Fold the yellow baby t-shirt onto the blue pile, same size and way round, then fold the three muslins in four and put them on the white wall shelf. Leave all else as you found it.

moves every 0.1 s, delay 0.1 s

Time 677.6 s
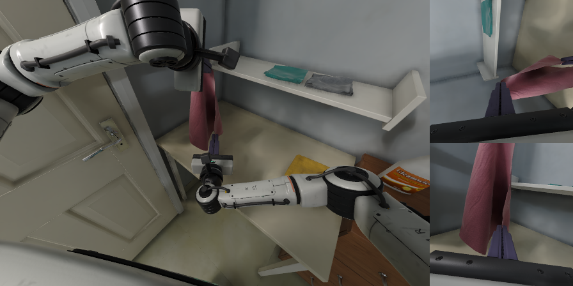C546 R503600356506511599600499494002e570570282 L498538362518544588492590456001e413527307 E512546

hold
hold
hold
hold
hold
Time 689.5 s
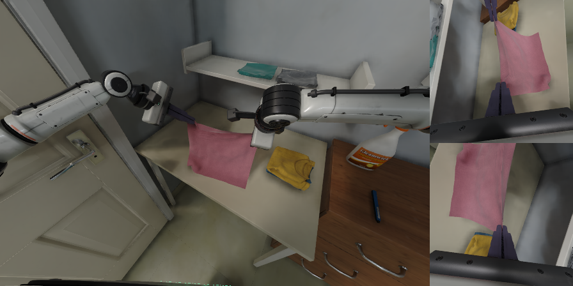C546 R540591346512580559524440577002e604529286 L482589365561571536476560424001e392553285 E503546

R504515515503499499500 L505515516503501498500
R504516514503500500500 L505515514502501498500
R504516514502500500500 L504515513502500499500
R504514513502500499500 L503515513502500499500
R504514511502500499500 L503515512502500499500
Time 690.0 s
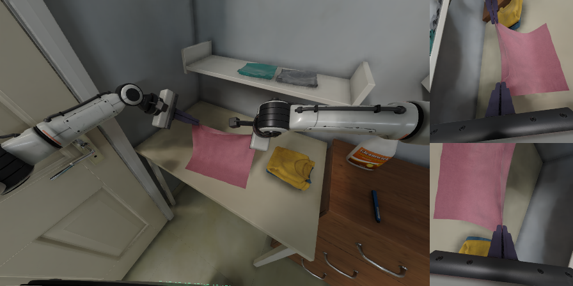C546 R543599354512577562523437574002e604535287 L484597373565567537477563426001e398559287 E503546

R503514510502500500500e499506501 L503514511502500499500
R503513510502500500500e497504502 L503513510
R503512510 L503512510501500499500
R503512509502500500500 L503512509502500499500
R503512508 L502512508502500499500e507504503
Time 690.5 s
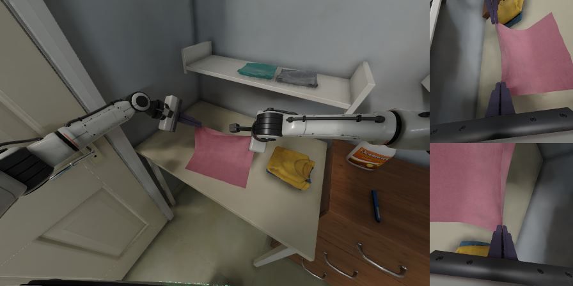C546 R545607361513575565523434572002e603538288 L486605380567564538478566428001e403563289 E503546

R502512507501500499500 L502512507
R502510507 L502511507501500499500
R501507504501500500500 L501507504
L500502501501500500500
hold
